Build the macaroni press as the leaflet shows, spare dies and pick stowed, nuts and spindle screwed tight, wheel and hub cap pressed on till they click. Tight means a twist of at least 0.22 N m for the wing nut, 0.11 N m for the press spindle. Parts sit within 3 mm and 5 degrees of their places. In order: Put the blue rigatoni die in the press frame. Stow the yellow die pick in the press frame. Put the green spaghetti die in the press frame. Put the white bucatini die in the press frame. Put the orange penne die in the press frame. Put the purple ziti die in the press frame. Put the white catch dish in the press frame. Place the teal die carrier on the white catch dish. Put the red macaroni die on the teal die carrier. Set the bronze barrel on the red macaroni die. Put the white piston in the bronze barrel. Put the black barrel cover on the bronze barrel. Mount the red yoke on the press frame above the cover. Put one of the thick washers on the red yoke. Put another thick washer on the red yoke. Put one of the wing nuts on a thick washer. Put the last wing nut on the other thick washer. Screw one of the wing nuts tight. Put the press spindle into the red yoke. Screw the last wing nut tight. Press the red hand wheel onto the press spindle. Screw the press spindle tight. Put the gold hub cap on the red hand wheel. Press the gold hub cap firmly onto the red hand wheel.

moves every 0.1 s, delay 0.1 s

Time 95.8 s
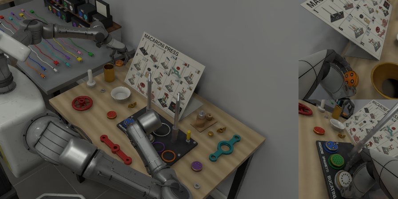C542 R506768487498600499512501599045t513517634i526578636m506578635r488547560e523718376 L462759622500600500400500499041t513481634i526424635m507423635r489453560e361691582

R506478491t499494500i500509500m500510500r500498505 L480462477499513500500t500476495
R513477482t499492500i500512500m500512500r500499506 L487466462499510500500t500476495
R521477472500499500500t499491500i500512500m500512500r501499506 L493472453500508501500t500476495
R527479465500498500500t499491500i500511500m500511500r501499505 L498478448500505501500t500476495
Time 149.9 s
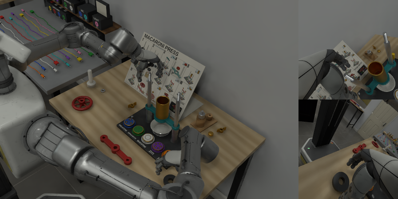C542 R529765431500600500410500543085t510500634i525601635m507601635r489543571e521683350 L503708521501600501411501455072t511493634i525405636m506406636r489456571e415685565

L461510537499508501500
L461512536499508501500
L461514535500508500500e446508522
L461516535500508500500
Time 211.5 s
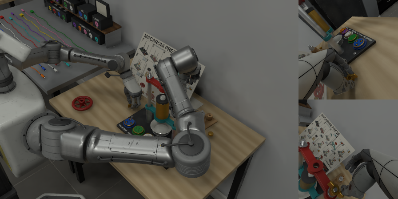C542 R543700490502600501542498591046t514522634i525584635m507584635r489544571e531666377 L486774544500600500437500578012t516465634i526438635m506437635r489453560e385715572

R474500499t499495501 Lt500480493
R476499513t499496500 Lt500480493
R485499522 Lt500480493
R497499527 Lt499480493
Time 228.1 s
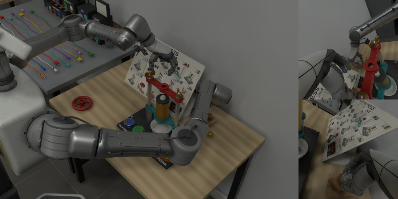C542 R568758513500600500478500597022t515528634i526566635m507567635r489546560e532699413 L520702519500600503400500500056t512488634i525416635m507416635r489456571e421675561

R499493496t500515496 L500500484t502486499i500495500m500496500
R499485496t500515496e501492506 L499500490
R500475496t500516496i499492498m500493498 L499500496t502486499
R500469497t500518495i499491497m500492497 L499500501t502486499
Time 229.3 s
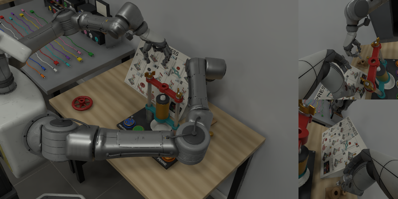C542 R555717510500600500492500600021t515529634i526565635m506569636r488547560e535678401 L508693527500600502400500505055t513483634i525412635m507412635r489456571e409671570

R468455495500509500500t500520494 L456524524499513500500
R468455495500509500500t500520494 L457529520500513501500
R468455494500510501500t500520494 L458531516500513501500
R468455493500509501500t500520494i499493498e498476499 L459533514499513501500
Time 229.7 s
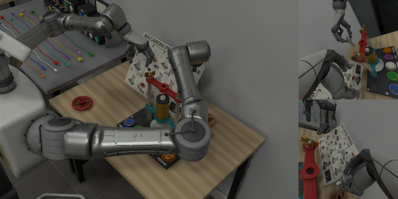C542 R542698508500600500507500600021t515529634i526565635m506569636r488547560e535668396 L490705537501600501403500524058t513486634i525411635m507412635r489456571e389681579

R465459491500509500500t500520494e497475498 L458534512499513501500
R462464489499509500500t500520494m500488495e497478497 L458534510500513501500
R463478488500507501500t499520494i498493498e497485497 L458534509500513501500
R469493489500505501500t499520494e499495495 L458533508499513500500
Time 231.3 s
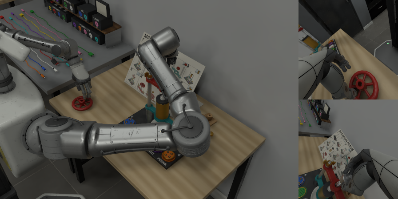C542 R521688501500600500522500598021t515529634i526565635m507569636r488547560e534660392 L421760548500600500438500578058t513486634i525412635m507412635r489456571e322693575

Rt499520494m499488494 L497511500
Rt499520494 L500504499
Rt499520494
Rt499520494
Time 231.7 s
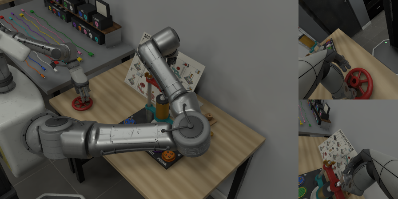C542 R521688502500600500522500598021t515529634i526565635m506568635r488547560e534660392 L421763548500600500438500578058t513486634i525412635m507412635r489456571e322695575

Rt499520494
Rt498520494
Rt498520494
R500499498t498520494 L500499499
Rt498520494
Rt498520494
Rt498520494
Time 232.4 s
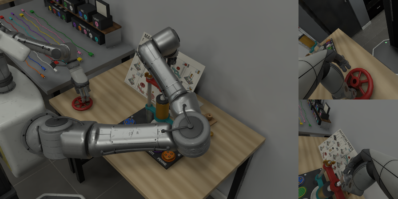C542 R521688501500600500522500598021t515529634i526565635m506568635r488547560e534660392 L421763548500600500438500578058t513486634i525412635m507412635r489456571e322695575

Rt498520494
Rt498520494 L499500499t500497500i500502500m500502500
R499501500t498520494i499494498 L499505499t501494500i500505500m500505500
R499504502t498520494 L499510499
R499506501t497520494 L500515500t501495500i500505500m500505500
R499507500499500501500t497520494 L500517500t501496500i500505500m500504500
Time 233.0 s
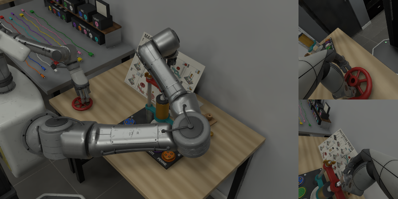C542 R521690502500600500522500598021t515529634i526565635m506568635r488547560e534661392 L421767548500600500438500578047t513480634i525417636m507417635r489456571e323697574

R499507499t497520494 L500514499t501496500i500505500m500504500
R500505499500500500500t497521493 L499508499t501496500i500505500m500504500
Rt497522493m500490496 L499504499t501496500i500505500m500504500
Rt497522494 L500501499t501496500i500505500m500504500
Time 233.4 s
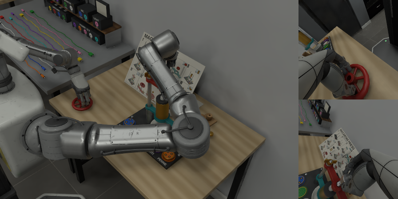C542 R521692502499600499522501598021t515528634i526564634m506567634r488547560e534662393 L421771548501600500438500578037t514476634i525423636m507422635r489456571e323700574

Rt497522494i499496499 Lt501495500i500505500m500504501
Rt497522494 Lt501495500i500505500m500504500
Rt497522494 Lt501494500i500505500m500505500
Rt497522494 L499501500500500501500t501494500i500505500m500505500
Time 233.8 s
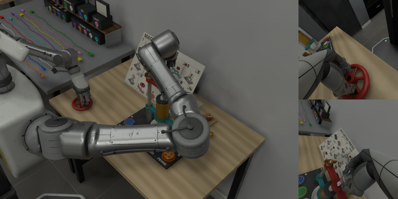C542 R521692502499600499522501598022t515528634i526565635m506567634r488547560e534662393 L421771548501600500438500578029t515473635i525429636m507426635r489456571e323700574

Rt497522494 Lt501494500i500501500m500505500
Rt497522494 Lt501493499m499500500
Rt497522494 L500501499t501492499
Rt497522494 Lt502491499
Rt497522494
Rt497522493 Lt501491498i499505499m500503499
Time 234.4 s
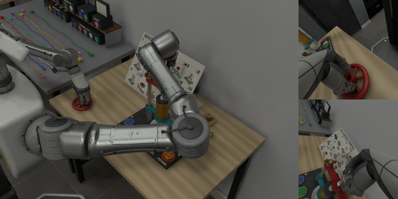C542 R521692502499600499522501598022t515528634i526565635m506567634r488547560e534662393 L421771548500600501438499579027t515471635i526428636m506427636r489456571e324700574

Rt496522493 Lt502483495i499509497m500508497r500500497
Rt496522493 Lt503476492i498513496m500511496
R501503500t496522494 Lt502476492r500500497
R500498500t496522494 Lt502476492r500500497
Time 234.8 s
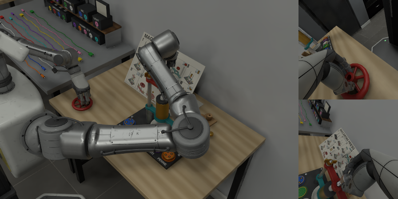C542 R521692502499600499522501598022t515528634i526565635m506567634r488547560e534662393 L421771548500600501438499579023t515469635i526430635m506429635r489456568e324700574

R500493499t496522494 Lt502477492i498513496r500500497
R501489500t496522494 Lt502477492r500499497
R500486500t496522493 Lt502477493r500499497
Rt496522493 Lt502477493r500499497
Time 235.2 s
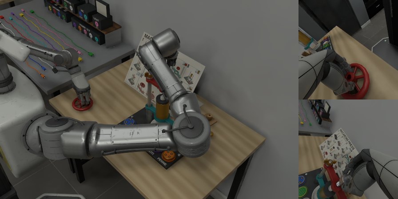C542 R521689502499600499522501598013t516535633i525562634m506566634r488547560e534660393 L421771548500600500438499578023t515468634i526430635m506429635r489456564e324700574

Rt501515495i499493498m500491497 Lt502477493r500499497
Rt501515495 L499500499t502477493
Rt501515495 Lt502477493r500499498
R500497501t501517495i499496499m500495499 Lt502477493r500499499
R501494501499500501500t501517494 Lt501479494i498512497m500509497r500499499
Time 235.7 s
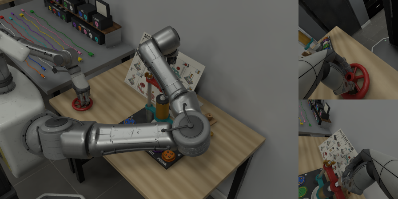C542 R521688502499600499522501598006t516537632i524558633m506559632r488547560e534660393 L421771548500600500438499578023t515468635i526430635m506429635r489454561e323700574

R501492501498500502500t501518494i499496499m500494498 Lt501484496i498510498m500507498
R501496501498500502500t502519494i500494498m500493497 Lt501484495
R501501501t502519494 Lt501481494i498511497m500508497
R500505501t502520494 Lt501483495i499510497m500507498
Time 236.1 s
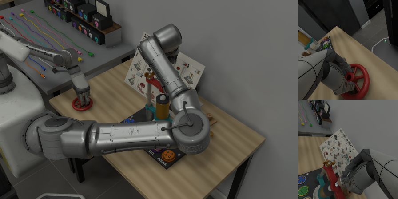C542 R522687502497600496522504597005t516536633i525557633m507559633r488547560e534660394 L421771548500600500438500578023t515469635i526430636m506429635r489453560e323700574

R500507500t502520493i499496499m499493497 Lt501483495
R500507500t502520493 Lt501483495
Rt502519493 Lt501483495i498509497
Rt502519494 Lt501483495
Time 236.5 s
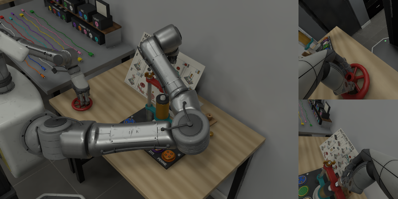C542 R521688502497600497522504597005t516537633i525556634m506558633r488547560e534660394 L421771547500600500438500578023t515469635i526430636m506429635r489453560e323700574

Rt502519494 Lt501483495
R500506500500500500500t501514496i499498499m500495498 Lt501480494i498511497m500508497
R500501498502500498500t500504499i500499500m500499500 Lt501477493i498512497m500509497
R499497496503500497500t500500499i500501500m500501500 Lt501477492i498512496m500509496
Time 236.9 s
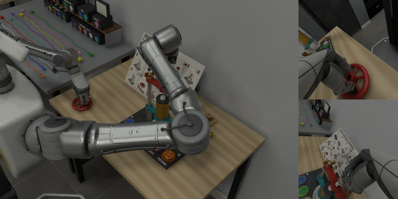C542 R522688502498600498522503597005t516536634i525557634m506559633r488547560e534660394 L421771548500600500438500578023t515469635i526430636m507429635r489453560e323700574

R499497496503500498500t500499500 Lt501477492
Ri500501500m500501500 Lt501477492
Rt500499500 Lt501477493
R499498498t500497500i500503500m500503500 Lt501477493
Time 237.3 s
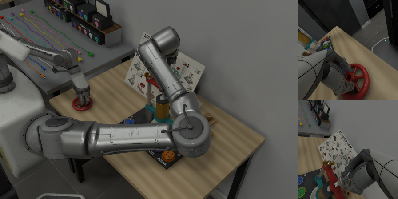C542 R521687501500600500522500598009t516535633i526559634m506561634r488547560e534660392 L421771548500600500438500578023t515469634i526430635m507429635r489453560e323700574

Rt499493500i500511500m500510500r500498503 Lt501477493
Rt498490500i500518500m500516500r500499505 Lt501477493
R500502500t498488501i500518501m500516501r501499506 Lt501477493
R500506501t498488501i500513501m500512502r501499506 Lt501480494i498511497m500508497
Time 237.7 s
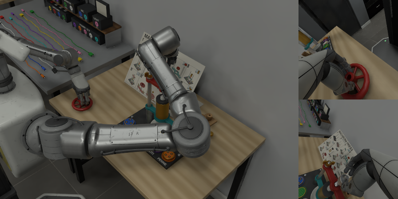C542 R521687501500600500522500598035t514525634i526576635m506576634r489546565e533660392 L421771548500600500438500578023t515469634i526430635m507429635r489453560e323700574

R500508502t498488500i500510501m500510501r500499505 Lt500482495i498510497m500507498
R500508501t498489499i500510500m500510500r500498504 Lt501480494i498511497m500508497
R500508501t499492500i500509500m500509500 Lt501478493i498512497m500509497
R500506501t499496500 Lt501477492i498513496
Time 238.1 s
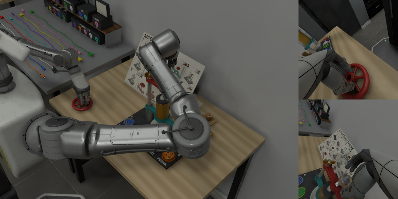C542 R522691502500600500522500598062t512511634i526589635m506589635r489543571e534662392 L421771548500600500438500578023t515469634i526430636m507429635r489453560e323700574

Rt500499500i500502500 Lt500480494i498511497m500508497
Lt501478493i498512496m500509496
R499500499 Lt501477493
Lt501477493
Lt501477493
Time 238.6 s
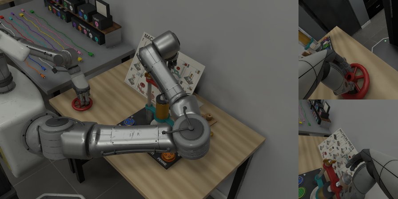C542 R522692502500600500522500598065t512510634i526591635m506591635r489543571e534663392 L421771548500600500438500578023t515469634i527430635m507429635r489453560e323700574

Lt501477493i497513496
R499499506 Lt501477493
R499499516 Lt501477493
R497499518 Lt501480494i498511497m500508498
R491500513 Lt500484495i498509497m500506498
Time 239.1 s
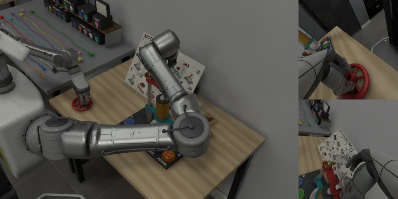C542 R522692507500600500522500598067t512507634i526591635m506591635r489543571e534663398 L421771548500600500438499578023t515469634i526430635m507429635r489453560e323700574

R489500509t501506501 Lt500481495i498511497m500507498
R491500510t501509501 Lt500483496i498510498
R497500512t502511501 Lt500483496
R502500512t502512500 Lt500482495i498510497
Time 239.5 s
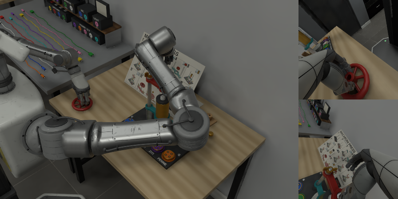C542 R518693511500600500522500597071t511504634i526591635m506591635r489543571e535664403 L421771548500600500438500578023t515469635i526430636m507429635r489453560e323700574

R508500509t502513500 Lt500480494i498511496m499508497
R513501506t502510500 Lt501478493i498513496m499509497
R516501501t501504500 Lt501477492m500510496
R515500497t500499500 Lt501477492
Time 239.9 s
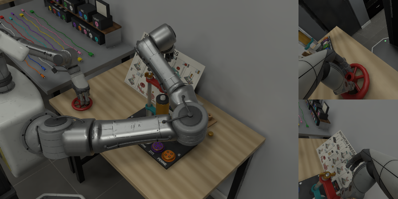C542 R521693516500600500523500597057t513518634i526591635m506591635r489543571e535665406 L421771548500600500438500578023t515469635i526430636m506429635r489453560e323700574

R513500493t499496500e500498494 Lt501477493i498513496
R511500490t499493500 Lt501477493
R507501487t498490500 Lt501477493
R502501486t498488500 Lt501477493
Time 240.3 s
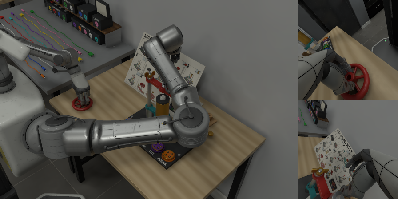C542 R527693513500600500522500597054t514521634i526591635m506591635r489543571e535664402 L421771548500600500438500578023t515469635i526430636m507429635r489453560e323700574

R497501486t498485500 Lt501477493
R491502486t497482500 Lt501477493
R484502489t497480500 Lt501477493
R479500494t497482500 Lt501477493
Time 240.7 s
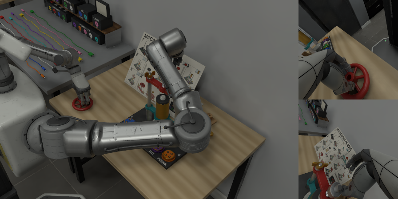C542 R527694508500600500522500598062t512513634i526591635m506591635r489543571e535664397 L422771548499600500438499578023t515469635i526430636m507429635r489453560e323700574

R480499500 Lt500480494i498511497m499508497
R485500505t500499500 Lt500484495i498510497m500506498
R490502508t501507500 Lt500484495
R493501509t501509501 Lt500481495i498511497m500507498
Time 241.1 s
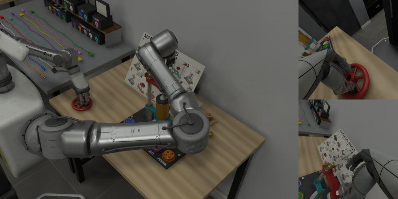C542 R519694509500600500522500598074t510501633i526591635m506591635r489543571e535665400 L421771548500600500438500578023t515469635i526430636m507429635r489453560e323700574

R497501510t502511501 Lt500479494m500508497
R502501511t502512501 Lt501477493i498513496m499509497
R508501510t502513500 Lt500483495i498510497m500506498
R513501507t502514500 Lt500483495m500507498
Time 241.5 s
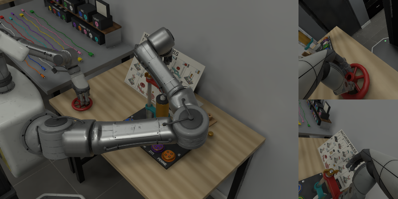C542 R518695514500600500523500597069t511506634i526591635m506591635r489543571e535665405 L421771548500600500438500578023t515469635i526430636m506429635r489453560e323700574

R518501502 Lt500480494i498511496m500508497
R517501497 Lt500478493i498513496m500509496
R514500492t500498500 Lt500477492
R510500489t499495500 Lt500477493
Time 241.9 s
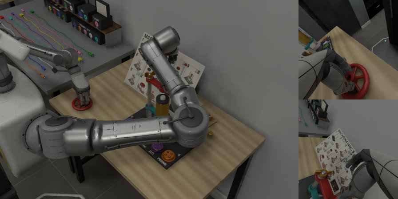C542 R525696515500600500522500597055t514520634i526591635m506591635r489543571e535666404 L421771548500600500438500578023t515469635i526430635m507429635r489453560e323700574

R507500487t499492500 Lt500477493
R503501486t498489500 Lt500478493m500510497
R497501486t498485501 Lt500478493
R491501486t497482501 Lt500478493
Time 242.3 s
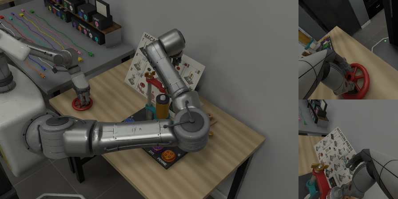C542 R528696511500600500522500597051t514524633i526591635m506591635r489543571e535666399 L421771548500600500438500578023t515468634i526430636m507429635r489453560e323700574

R484502489t497479501 Lt500477493
R479501493t497479500 Lt500477493
R478500500t498489499 Lt500477492
R484500505t500497499 Lt500484495i498510497m500506497
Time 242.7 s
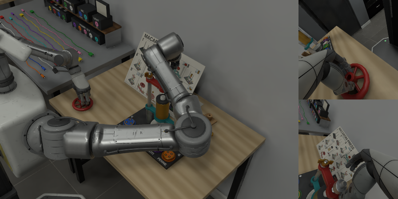C542 R523696507500600501522499598073t511502634i526591635m506591635r489543571e535666398 L421771547500600500438500578023t515469635i526430636m507429635r489453560e323700574

R490502508t501507500 Lt499484495
R494501509t502510501e500499512 Lt500483495m500507497
R497501510t502510501 Lt500480495i498511497m499508498
R501500511t502512501 Lt500478493i498512496m499509497
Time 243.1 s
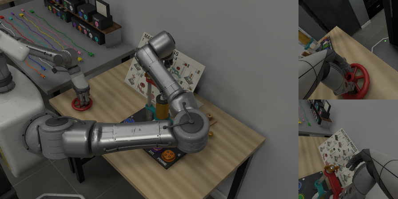C542 R518697511500600500522500597074t511501633i526591635m506591635r489543571e535666403 L421771548500600500438500578023t515469634i526430636m507429635r489453560e323700574

R507500510t502514501 Lt500484495i498510497m500506498
R513501507t502515500 Lt500484496
R518501502t502510500 Lt500483495m500507497
R518501497 Lt500481494i498511496m500508497
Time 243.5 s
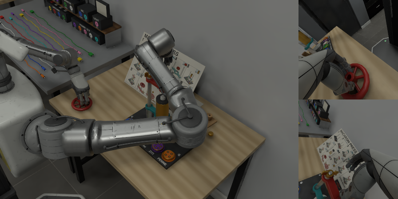C542 R521697516500600500523500597059t513516634i526591635m506591635r489543571e535667405 L421771548500600500438500578023t515469634i526430636m507429635r489453560e323700574

R514500493t500498500 Lt500478493i498512496m500509497
R511500490t499495500 Lt500477493i498513496
R507500487t499492500 Lt500477493
R503500486t498489500 Lt500477493
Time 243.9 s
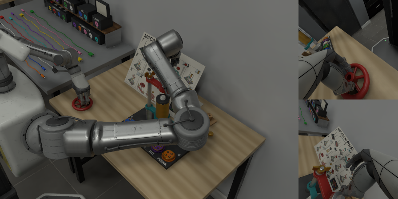C542 R527698513500600500522500597053t514522634i526591635m506591635r489543571e535667402 L421771548500600500438500578023t515469634i527430635m507429635r489453560e323700574

R497501486t498485500 Lt500477493
R491501486t497482500 Lt500477493
R484501489t496478500 Lt500477493
R479501493t496478500 Lt500477493
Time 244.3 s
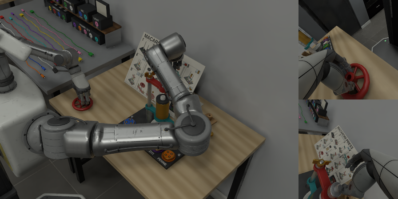C542 R528699509500600500522500598057t513518633i526591635m506591635r489543571e535667397 L422771548499600500438499578023t515469634i527430635m507429635r489453560e323700574

R481499498t498488499 Lt500477493
Rt500497500 Lt500484496i498509498m500506498
Rt501507501 Lt500484496
Rt502510501 Lt500482495i497511497m499508497
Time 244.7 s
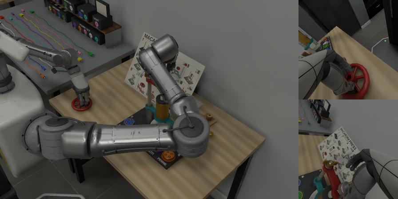C542 R522699508500600500522500598075t510500633i526591635m506591635r489543571e535667398 L421771548500600500438500578023t515469635i527430636m507429635r489453560e323700574

Rt502510501 Lt500479494i497512496m499509497
Rt502511500 Lt501477493i497513496m499510497
Rt502511500 Lt501478493m500509497
R499500501t502512500 Lt500478493
